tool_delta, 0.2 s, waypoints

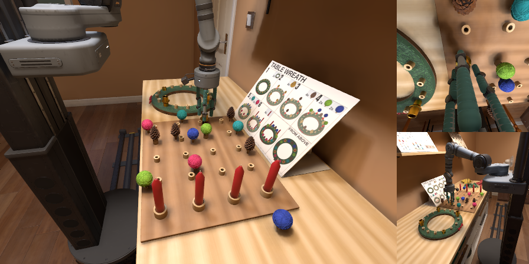R 41 402 726, 1 100 0, 80 0 -60, 46. Base. Camera 457, 2 56 83, 100 -3 0

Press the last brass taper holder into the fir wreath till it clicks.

R500500500500500500475 B500500500
